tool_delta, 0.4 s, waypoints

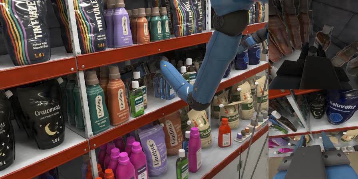R 581 241 1421, -56 60 57, 72 0 70, 57. L -90 300 1289, -95 28 13, 14 1 99, 31. Base. Camera 810, -2 28 96, 100 8 0

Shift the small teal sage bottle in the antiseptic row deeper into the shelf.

R500500500 L511500496500500500490 B500500500
